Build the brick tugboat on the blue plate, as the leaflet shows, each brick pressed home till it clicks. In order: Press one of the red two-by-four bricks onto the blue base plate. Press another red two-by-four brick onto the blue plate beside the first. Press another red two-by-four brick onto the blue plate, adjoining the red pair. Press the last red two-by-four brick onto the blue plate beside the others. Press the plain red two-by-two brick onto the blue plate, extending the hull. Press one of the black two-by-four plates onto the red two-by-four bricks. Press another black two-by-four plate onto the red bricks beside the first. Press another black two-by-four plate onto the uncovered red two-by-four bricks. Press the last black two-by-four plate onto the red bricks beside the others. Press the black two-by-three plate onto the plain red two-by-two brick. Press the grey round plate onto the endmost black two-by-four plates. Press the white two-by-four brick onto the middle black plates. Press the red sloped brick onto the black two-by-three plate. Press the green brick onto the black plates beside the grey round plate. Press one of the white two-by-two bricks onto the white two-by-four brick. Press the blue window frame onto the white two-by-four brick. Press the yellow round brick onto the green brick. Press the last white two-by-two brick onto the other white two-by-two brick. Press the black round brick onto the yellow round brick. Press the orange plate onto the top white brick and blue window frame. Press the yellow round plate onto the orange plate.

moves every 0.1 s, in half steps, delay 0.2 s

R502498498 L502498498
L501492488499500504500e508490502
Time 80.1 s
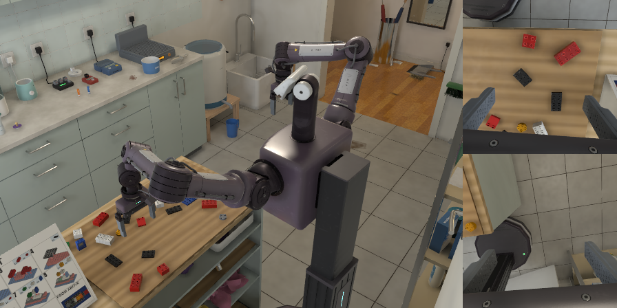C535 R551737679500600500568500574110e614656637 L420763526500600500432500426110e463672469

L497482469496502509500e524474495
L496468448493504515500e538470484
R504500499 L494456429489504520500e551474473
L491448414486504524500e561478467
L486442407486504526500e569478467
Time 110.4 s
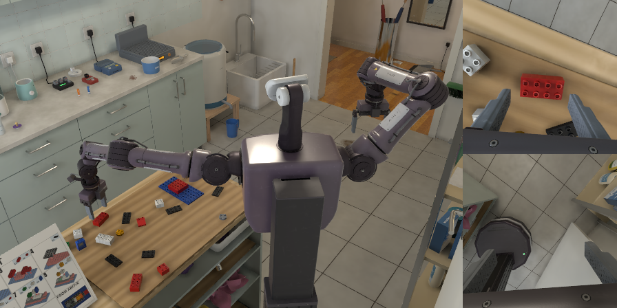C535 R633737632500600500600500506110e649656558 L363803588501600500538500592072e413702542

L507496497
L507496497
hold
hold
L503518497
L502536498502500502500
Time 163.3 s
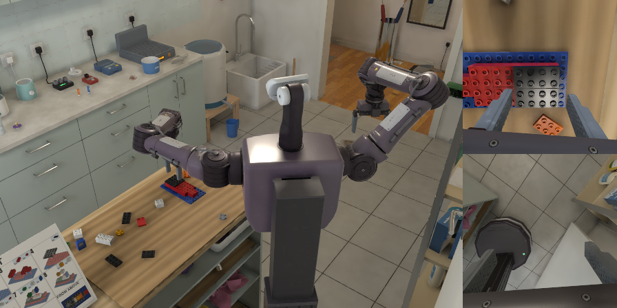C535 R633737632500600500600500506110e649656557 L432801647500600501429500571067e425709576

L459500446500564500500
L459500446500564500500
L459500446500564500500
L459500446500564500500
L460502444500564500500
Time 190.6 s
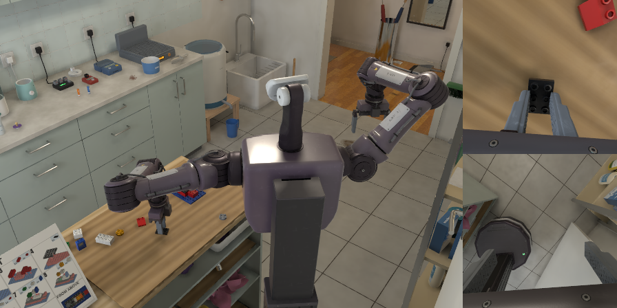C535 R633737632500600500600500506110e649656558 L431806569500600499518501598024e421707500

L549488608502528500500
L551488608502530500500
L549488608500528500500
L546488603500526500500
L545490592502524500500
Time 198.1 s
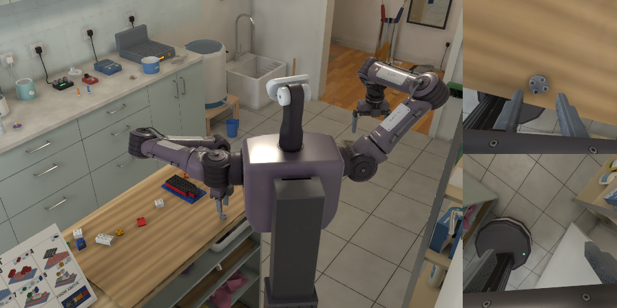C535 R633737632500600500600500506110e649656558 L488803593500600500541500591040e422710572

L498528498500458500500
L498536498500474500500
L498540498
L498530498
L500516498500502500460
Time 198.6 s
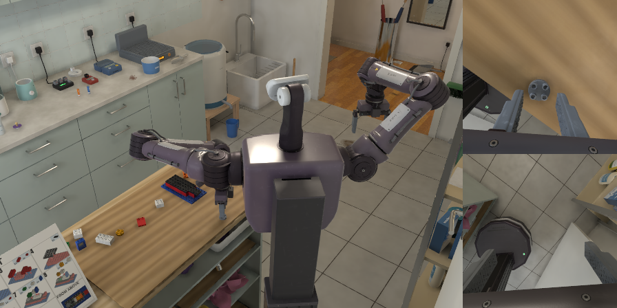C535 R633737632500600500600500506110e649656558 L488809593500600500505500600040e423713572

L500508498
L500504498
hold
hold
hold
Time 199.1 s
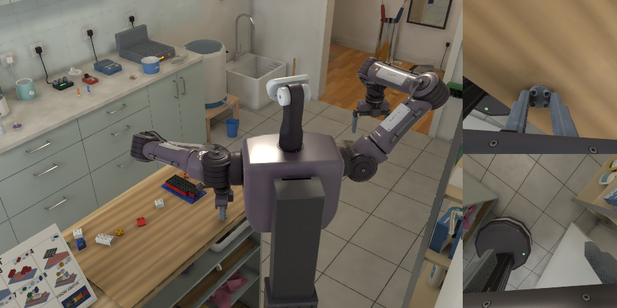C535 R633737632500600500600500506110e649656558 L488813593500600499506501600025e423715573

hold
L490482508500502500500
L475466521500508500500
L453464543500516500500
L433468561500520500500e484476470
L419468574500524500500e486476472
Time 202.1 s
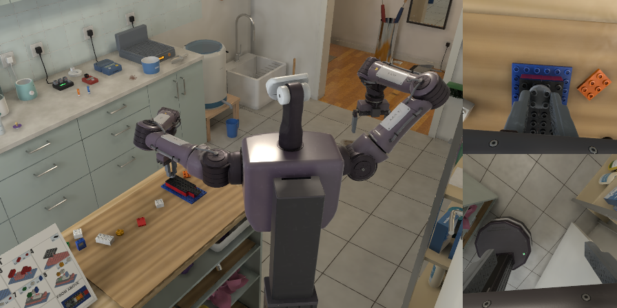C535 R633737632500600500600500506110e650656558 L430801648500600500564500577025e427706578

L503514497500498500500
L503516497
L500512498500498500500
L501506496
L503500495
L505498497
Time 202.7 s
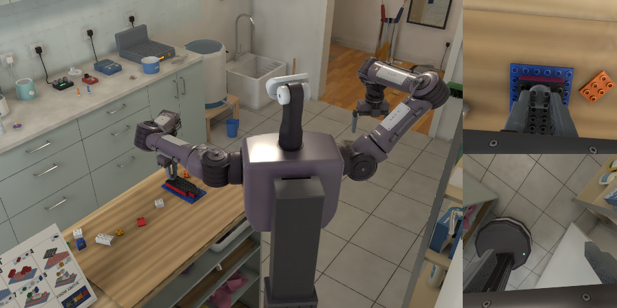C535 R633737632500600500600500506110e650656558 L430804648500600500563500577025e427707579

hold
L504498501
L502500500
L500500502
hold
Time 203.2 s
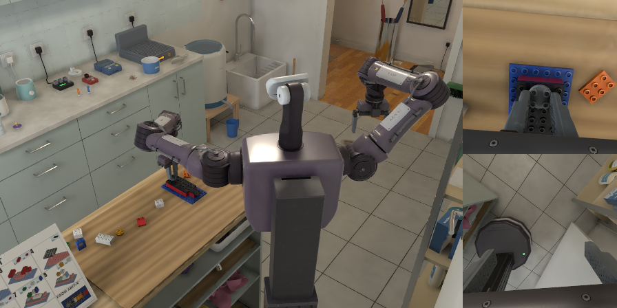C535 R633737632500600500600500506110e650656558 L431804648500600500563500578025e427708579

L497498497
hold
L497498495
L499500494
hold
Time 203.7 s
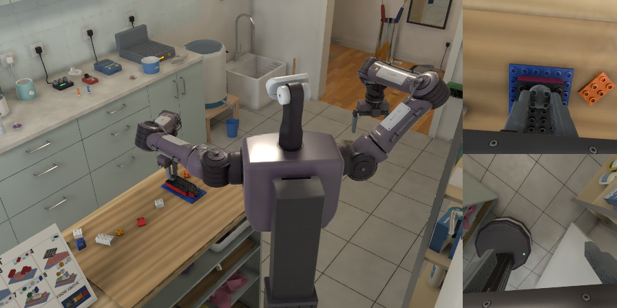C535 R633737632500600500600500506110e650656558 L430804649500600500563500578025e427708579

L503500497
L502504498
L502512498
L502518498
L502522498
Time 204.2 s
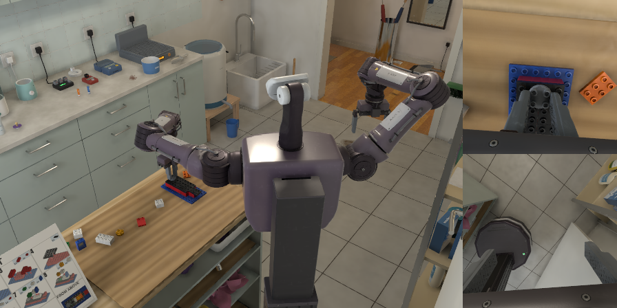C535 R633737632500600500600500506110e650656558 L430804648500600500563500578025e427708579

hold
hold
hold
L501508496500500500510
L501498496500500500511
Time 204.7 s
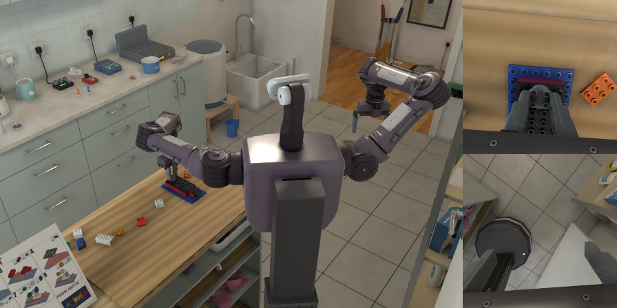C535 R633737631500600500600500506110e650656558 L430805648499600500563500578025e428708580

hold
L503496497
hold
L501492496
L495476493
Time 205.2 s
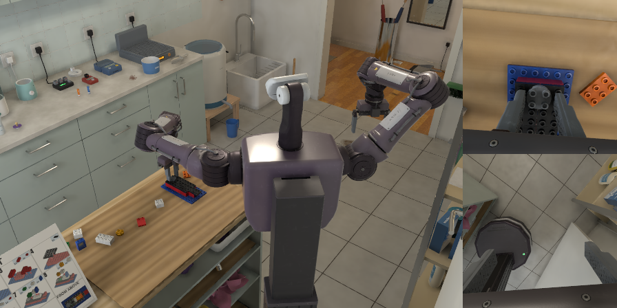C535 R633737632500600500600500506110e650656558 L431805648499600500563501578036e427708579

L489462483500498498504
L472470453500494500500
L452486421500490500500
L440496402500488500500
L435500397500488500500
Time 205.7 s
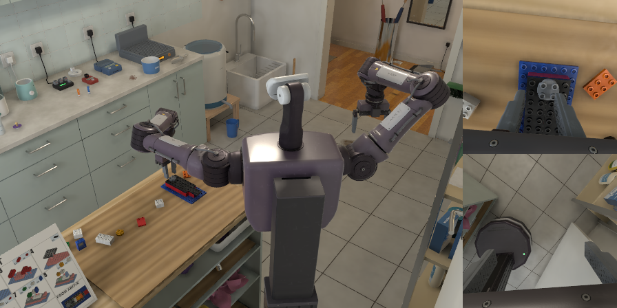C535 R633737632500600500600500506110e650656558 L427799643499600500561500579036e423706573

L436504395500488500500
L436504395500486500500
L435504397498486500500
L435502397498486500500
L436502395500486500500e502526410
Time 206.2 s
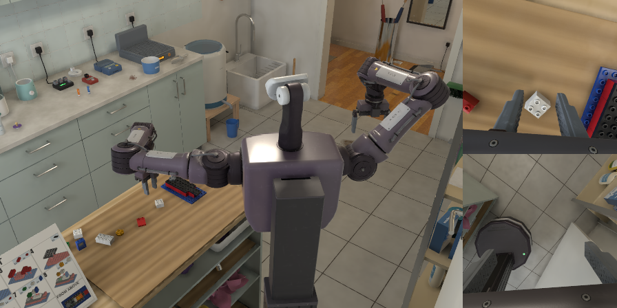C535 R633736632500600500600500506110e650656558 L411800618500600500552500585040e413709545

L438504395500486500500
L438504395500488500500e509506424
L437502397500488500500e511486435
L439504400500486500500e512476445
Re501498506 L443502407500486502500e512468458
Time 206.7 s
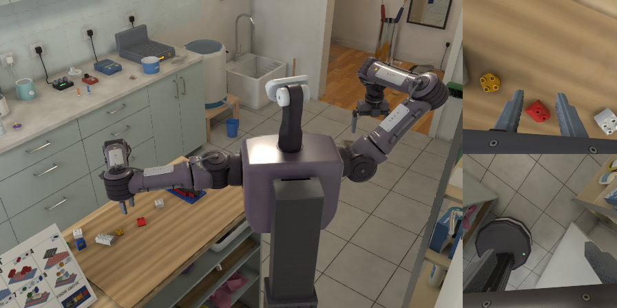C535 R633736632500600500600500506110e649656558 L391801587500600500539500592040e414714520

L454500424500490502500e511464472
L463500438500492500500e507470487
L475500457
L485498474500498502500
L494498488500498502500
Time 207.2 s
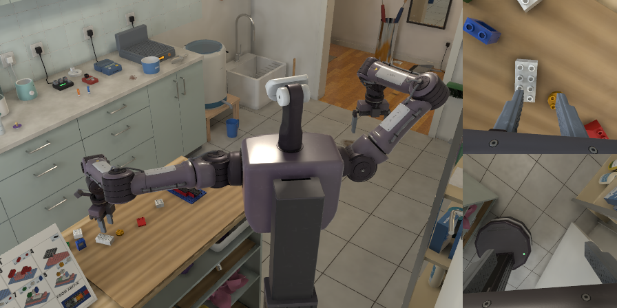C535 R633737632500600500600500506110e649657558 L377802564500600500529500596040e417706509

hold
hold
L502498498
L502500498
L502512498
L502526498
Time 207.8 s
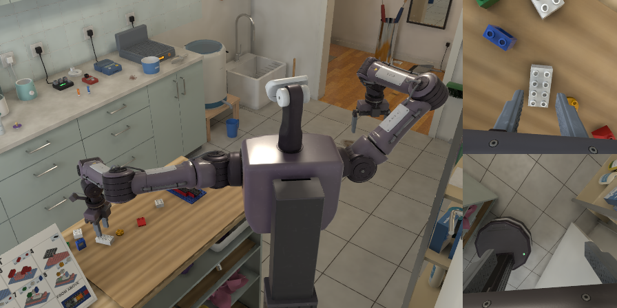C535 R633737632500600500600500506110e649657558 L374802561500600500528500596040e418705507

L503528497
L502524498500502500500
L502516498
L503508497500500500460
L502504498
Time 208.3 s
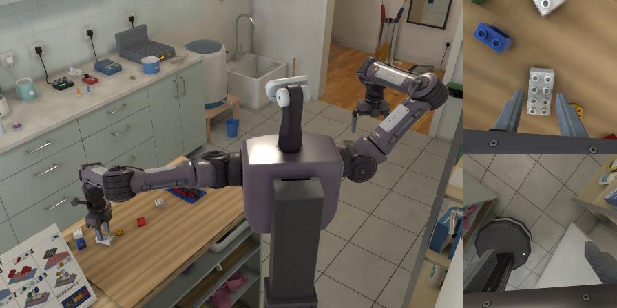C535 R633737632500600500600500506110e649657558 L374808561500600500528500596040e417706509

hold
hold
hold
hold
hold
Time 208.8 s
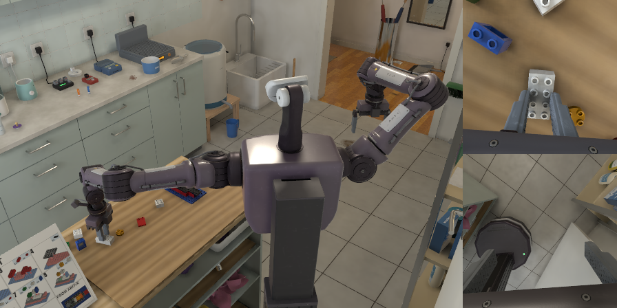C535 R633737632500600500600500506110e649657558 L375810561500600500528500596025e417706510

L512482509500502500500
L526466522500504500500
L545466543500506500500
L564474562500510500500
L575480577500512500500
L581484584500512498500
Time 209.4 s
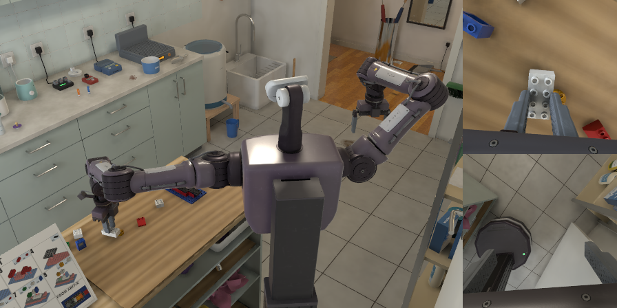C535 R633736632500600500600500506110e649657558 L380805566500600500531500595025e417705510

L583488585500512498500
L583490585500512500500
L583490585502514500500
L584490583502514500500
L584492583500512500500
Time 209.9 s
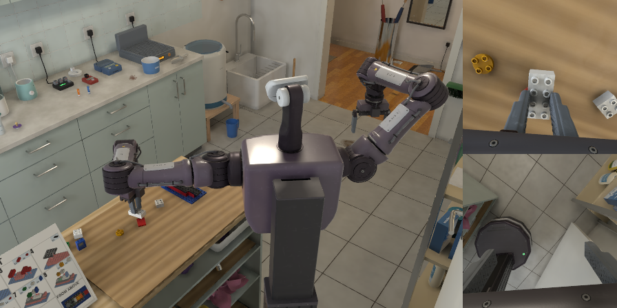C535 R633737632500600500600500506110e649657558 L404801592500600500543500590025e414708521

L583492585500512500500e497518592
L583490585500512500500e502512597
L582492582500512500500
L576492579502512500500
L572492570500512500500e523502587
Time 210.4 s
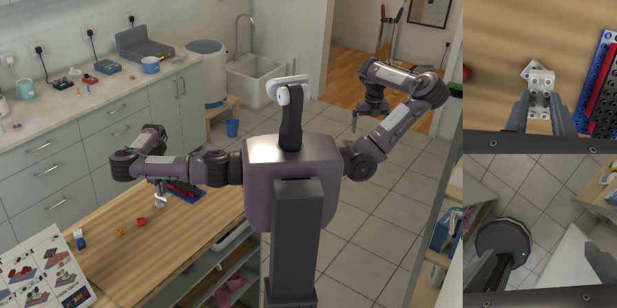C535 R633737632500600500600500506110e650656558 L427799615500600500554500584025e413713543

L560492559500510500500e525488580
Re496500507 L549494548502508500500e524480565
L535496535e518480547
L524496522500504498500e517482533
L514496511e513490524
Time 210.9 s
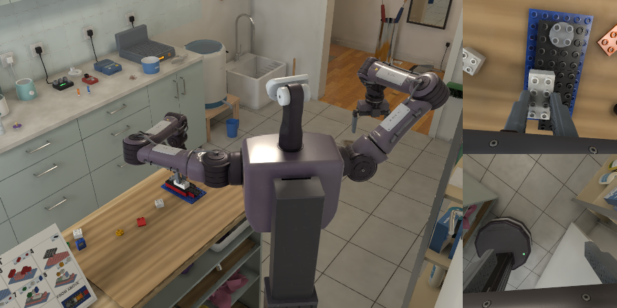C535 R633737632500600500600500506110e650656558 L442798632500600500561500579025e419712565

L507498506e507492514
hold
hold
hold
hold
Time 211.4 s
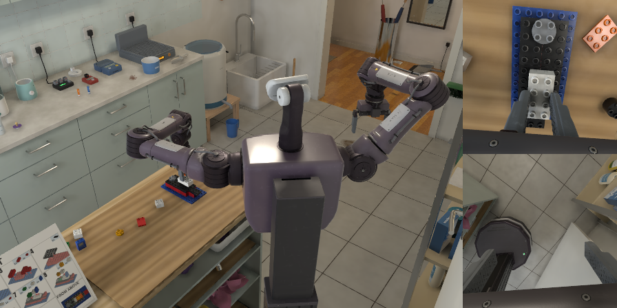C535 R633737632500600500600500506110e650657558 L446797636501600500563500578025e421709569

L497506495
L495514495
L497514497e505494507
L500512498e504490509
hold
L503502497
